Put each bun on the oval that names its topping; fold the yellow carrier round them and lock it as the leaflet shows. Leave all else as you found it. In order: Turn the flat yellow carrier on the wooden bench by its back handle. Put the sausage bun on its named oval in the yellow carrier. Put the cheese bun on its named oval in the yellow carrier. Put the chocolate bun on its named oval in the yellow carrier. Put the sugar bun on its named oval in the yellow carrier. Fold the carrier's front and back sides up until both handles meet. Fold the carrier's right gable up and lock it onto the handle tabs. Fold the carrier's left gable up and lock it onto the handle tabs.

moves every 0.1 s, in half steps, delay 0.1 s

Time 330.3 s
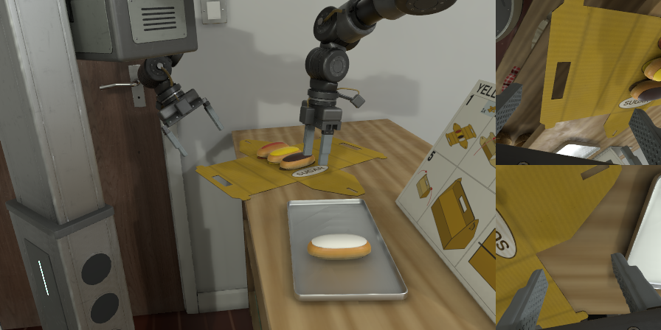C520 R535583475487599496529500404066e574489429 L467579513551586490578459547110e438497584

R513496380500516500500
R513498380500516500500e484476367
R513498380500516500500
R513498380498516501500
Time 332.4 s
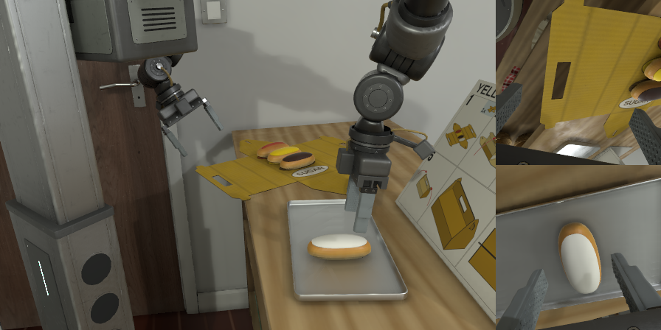C520 R540588410486599501496500400066e554474367 L467579513551586490578459547110e439497584

R474560502
R474558502
R479548499
R487528500
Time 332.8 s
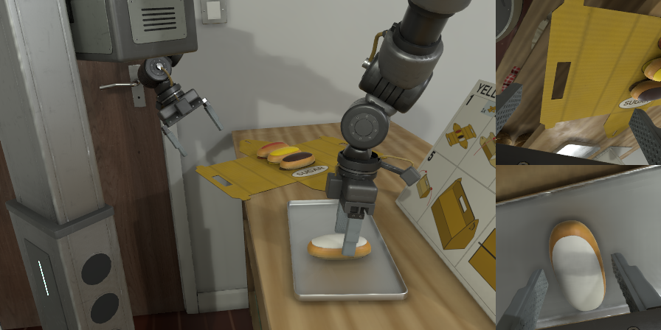C520 R535599410486599500495500400066e558480373 L467579513551586490578459547110e439497584

hold
R498500501
R498498501500500500474
hold
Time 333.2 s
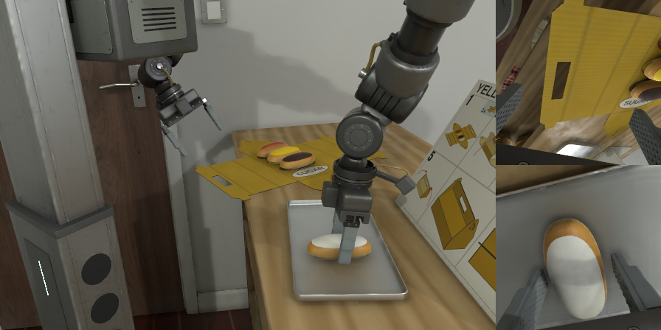C520 R534600410487599500495500400066e559481374 L467579513551586490578459547110e439497584

R501500502
hold
hold
hold
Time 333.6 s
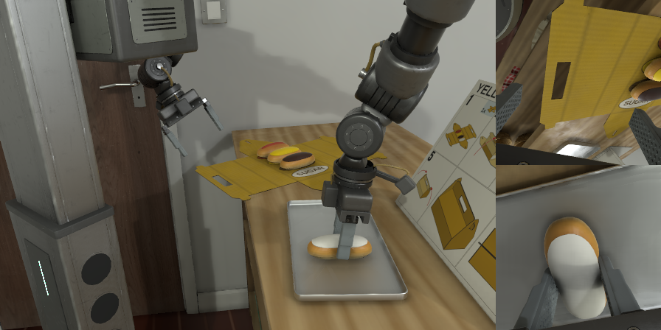C520 R534600410487599500495500400040e559481374 L467579513551586490578459547110e439497584

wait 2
R500468500
R499436507
R501420533
R499428567500498500500
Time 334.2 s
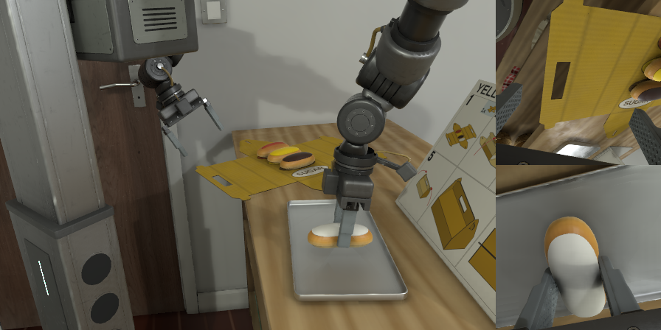C520 R534591412487599501495500400040e556477370 L467579513551586490578459547110e439497584

R503454598500490500500
R505480615498480501500
R506498622498476501500e567542628
R504500623498476501500e562534637
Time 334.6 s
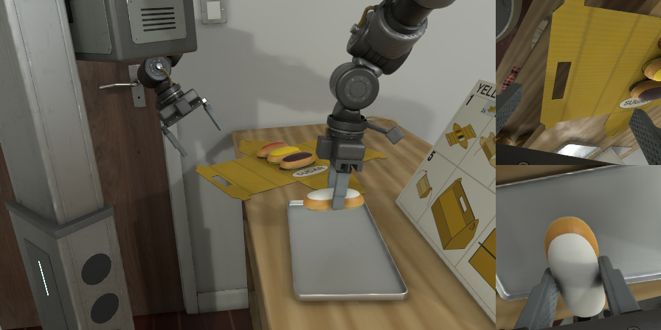C520 R535585432486599499505500400040e565483386 L467579513551586490578459547110e439497584

R501498622500476500500e551524637
R500498620500478500500
R500498620500478500500
R502500619500478500500
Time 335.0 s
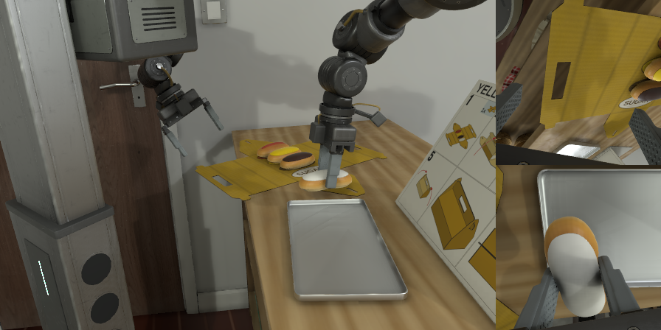C520 R535585456487599497520499402040e573487413 L466579513551586490578459547110e438497584

R503500621500478500500
R503500621500478500500
R502500619500478500500
R503498621502478499500
